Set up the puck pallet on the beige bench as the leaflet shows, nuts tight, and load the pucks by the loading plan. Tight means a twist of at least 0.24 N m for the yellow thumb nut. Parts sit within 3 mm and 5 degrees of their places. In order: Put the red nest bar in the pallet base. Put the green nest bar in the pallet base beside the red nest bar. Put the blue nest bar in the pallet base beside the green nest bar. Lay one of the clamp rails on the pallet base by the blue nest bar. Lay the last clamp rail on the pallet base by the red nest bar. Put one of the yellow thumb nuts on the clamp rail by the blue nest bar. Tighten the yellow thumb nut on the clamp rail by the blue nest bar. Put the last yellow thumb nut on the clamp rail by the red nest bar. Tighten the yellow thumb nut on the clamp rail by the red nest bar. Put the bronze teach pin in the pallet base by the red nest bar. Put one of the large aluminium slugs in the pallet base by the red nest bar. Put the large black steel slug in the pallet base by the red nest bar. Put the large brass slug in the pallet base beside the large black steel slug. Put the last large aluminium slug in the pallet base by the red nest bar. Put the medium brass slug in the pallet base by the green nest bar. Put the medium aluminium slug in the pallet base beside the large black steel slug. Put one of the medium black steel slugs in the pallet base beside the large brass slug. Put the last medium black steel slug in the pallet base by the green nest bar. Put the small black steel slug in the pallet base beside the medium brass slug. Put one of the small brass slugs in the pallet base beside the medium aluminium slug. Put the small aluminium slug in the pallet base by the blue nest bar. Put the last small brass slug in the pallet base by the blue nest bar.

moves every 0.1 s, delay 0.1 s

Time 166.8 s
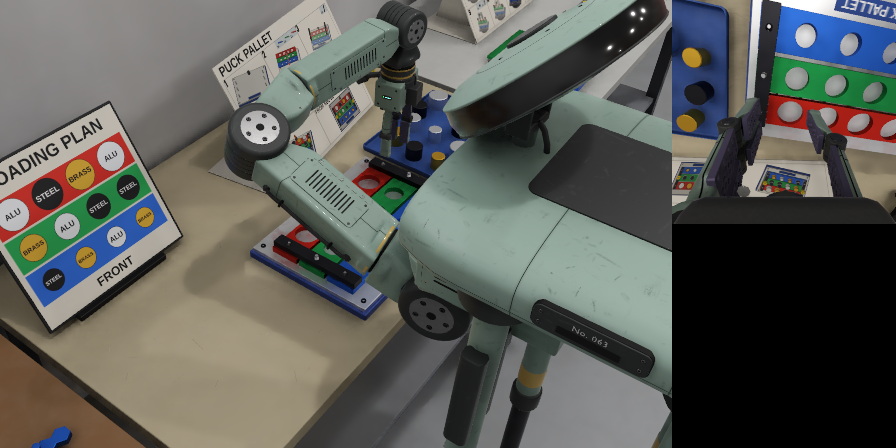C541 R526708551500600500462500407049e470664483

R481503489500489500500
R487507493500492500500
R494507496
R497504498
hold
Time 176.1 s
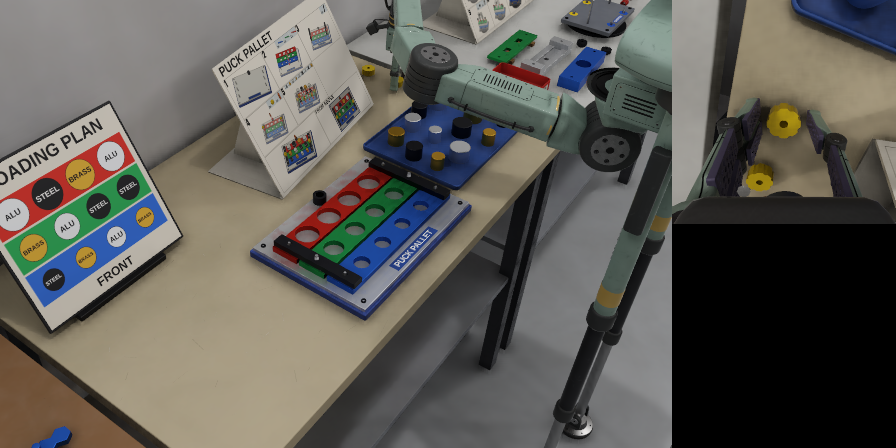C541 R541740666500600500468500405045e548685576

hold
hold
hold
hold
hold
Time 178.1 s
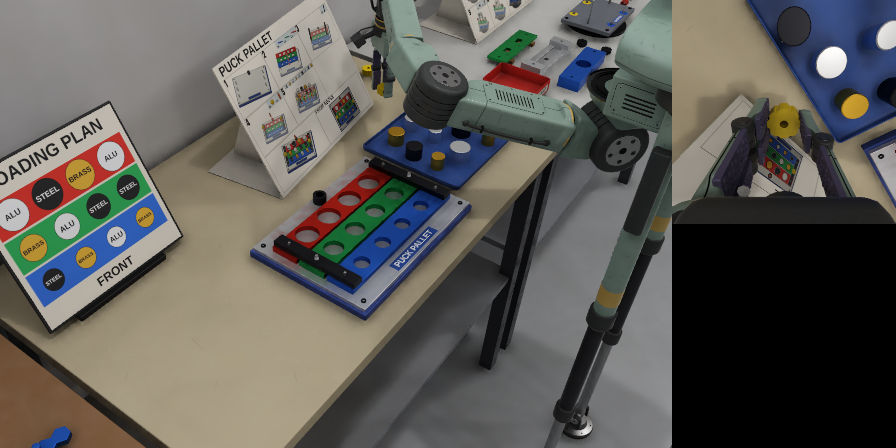C541 R529721621500600500539500408031e547673530

R486500450499476500500
R486500449499476500500
R486500450499477500500
R486500450500477499500
R486500449500477499500
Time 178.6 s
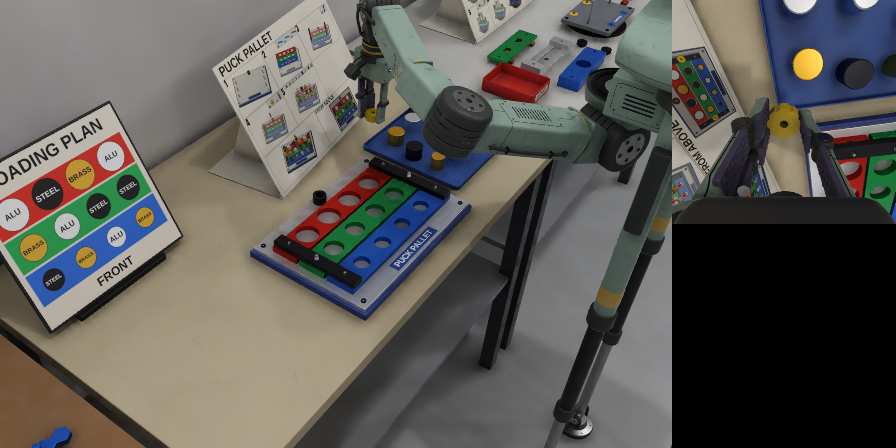C541 R521721593500600500575500434031e555672508

R486500450499477500500e518501467
R486500451499477500500
R486501450499477500500
R486501450499477500500
R486500450500477500500
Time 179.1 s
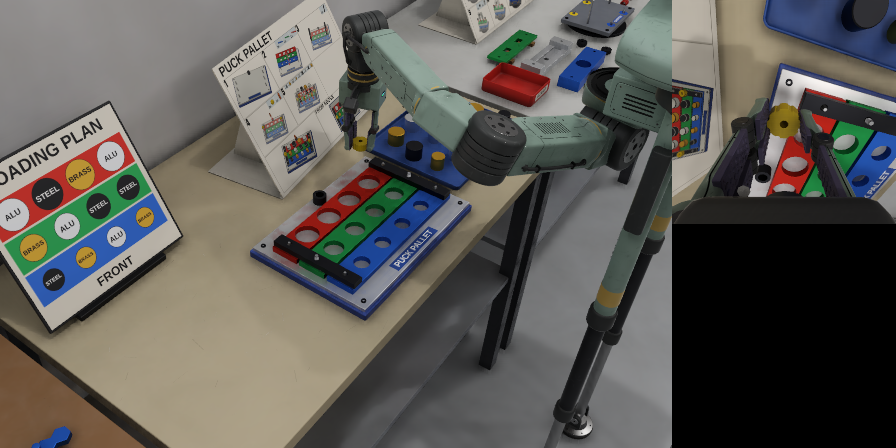C541 R514722566500600500596500473031e566672491

R486499450500476500500
R486499450499477500500
R486500449499476500500
R486501450500477500500e516502485
R485500449500476500500e514503487
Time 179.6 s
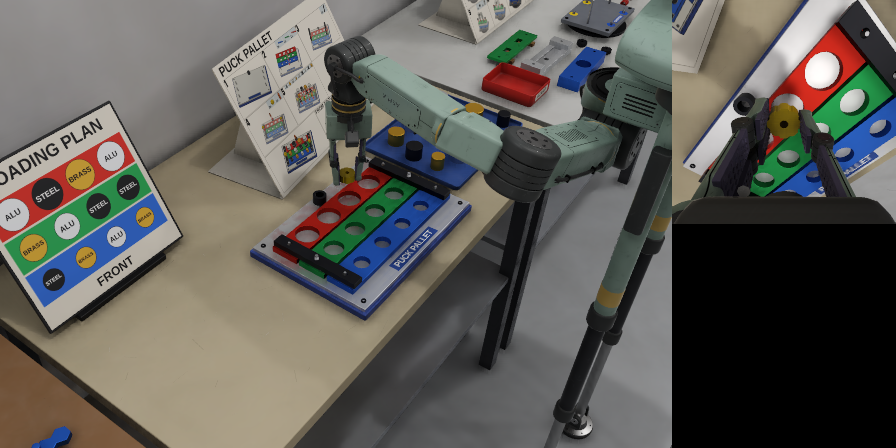C541 R506722539500600500599500517031e576671481

R486500449499476500500
R486500449499477500500
R486500450499477500500
R486500451499477501500
R487500454499478501500
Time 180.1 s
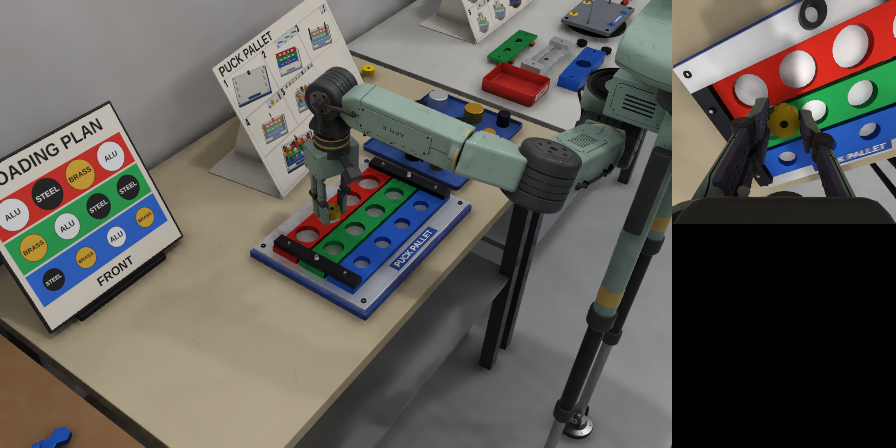C541 R499722511501600500582499557031e582671477

R488501458500481500500
R491505469500486500500
R495508481499491500500
R498505492499496501500
hold
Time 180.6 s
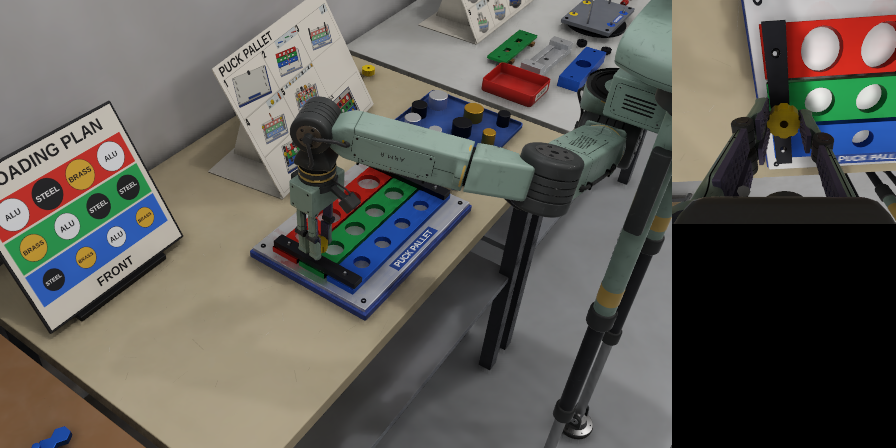C541 R494724494500600500563500577031e582673476

hold
hold
R499503501
R499506501
R499507501
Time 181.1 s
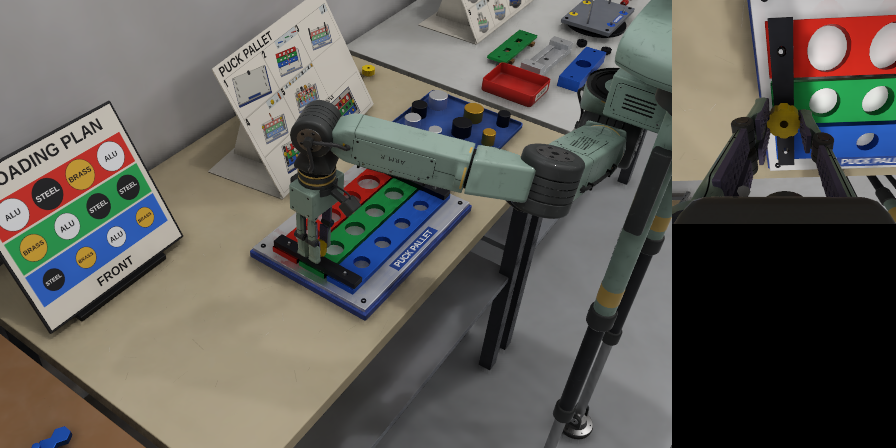C541 R494725495500600500563500577031e582673476

R500507500
hold
R501502500
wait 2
R501502500500514500500
R501502500500529500500
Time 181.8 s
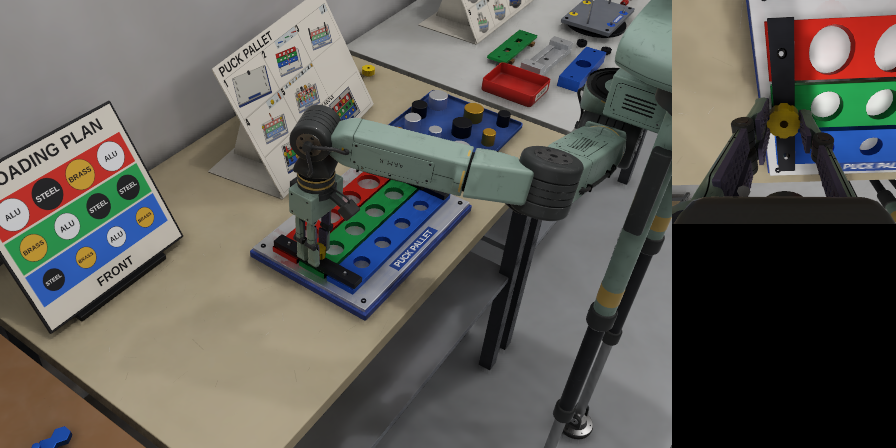C541 R494727495500600500565500576031e582674475

R501502500500542500500
R501502500500551500500
R501502500500556500500
R501501500500557500500e497511498
R501501500500557500500
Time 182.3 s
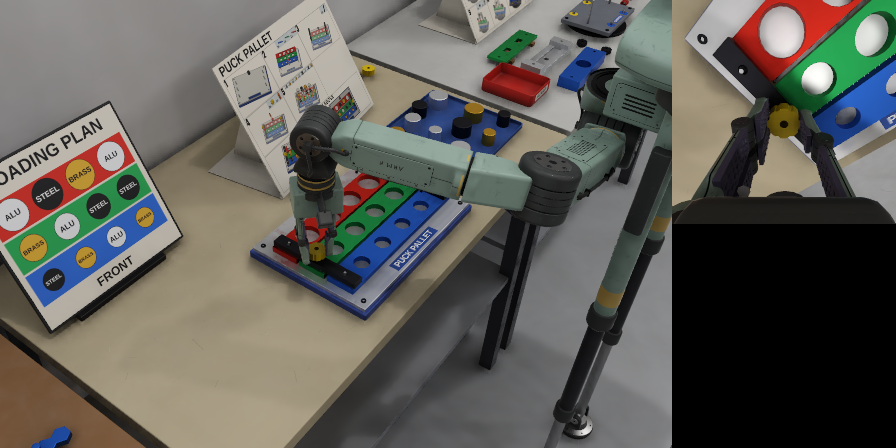C541 R494727495500600500600500500031e581678475

R501501500500557500500
R501502500500556500500
R501502500500557500500
R500502500500556500500
R500502500500556500500
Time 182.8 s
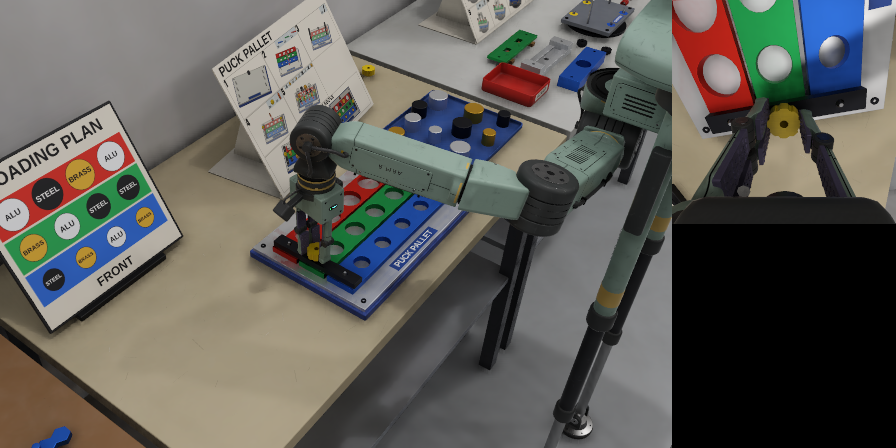C541 R494727495500600500550500413031e581681474

R500502500500556500500
R500502500500556500500
R500502500500556500500
R500502500500557500500
R500502500500557500500
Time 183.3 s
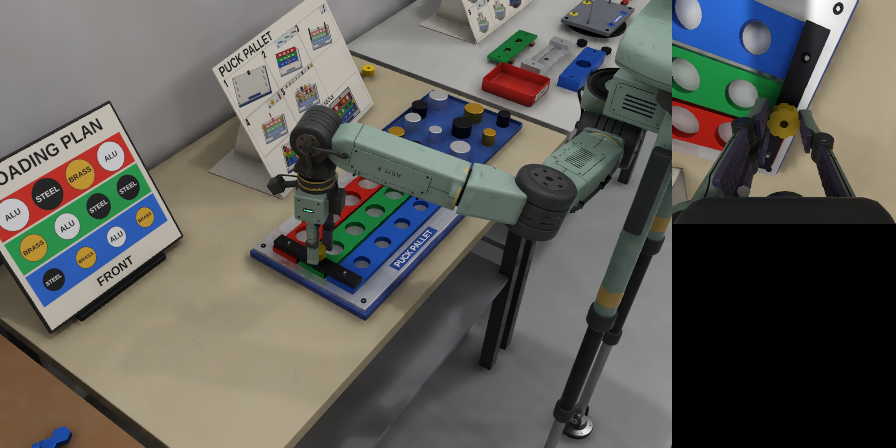C541 R494727494500600500451500413031e580683474

R500501500500557500500
R500501500500557500500
R501501501500557500500e499499500
R501502501500557500500e501494500
R501502501500556500500
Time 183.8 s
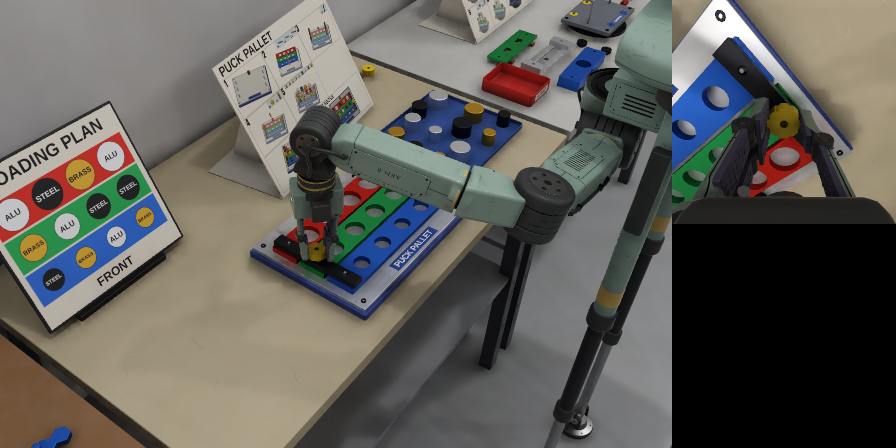C541 R494727494500600500400500500031e580683474

R501502500500555500500
R501502500500557500500
R501502500500555500500
R501502501500554500500
R501502501500546500500
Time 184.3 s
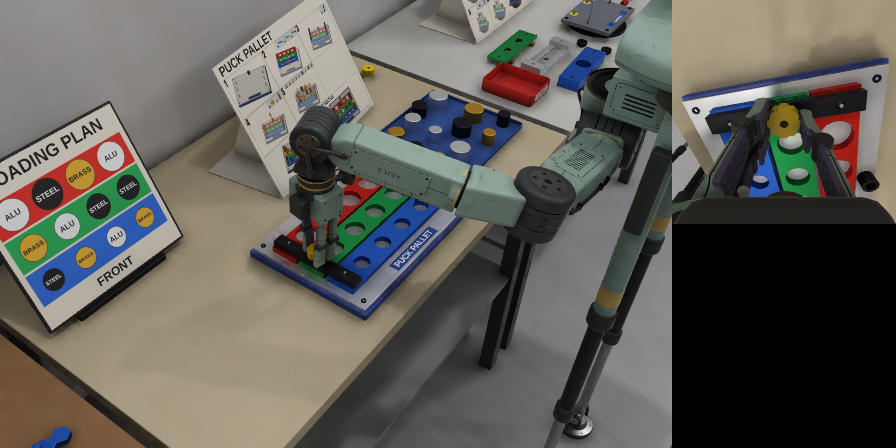C541 R494727494500600500449500586031e580684474

R501501500500536500500
R501501500500521500500
hold
hold
hold
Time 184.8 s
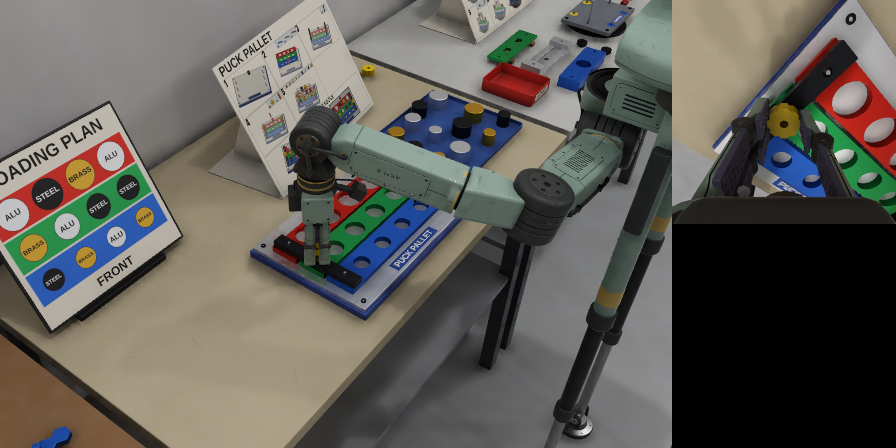C541 R494727495500600500490500600031e580685474

R501501500500500499514
hold
R501501500
hold
hold
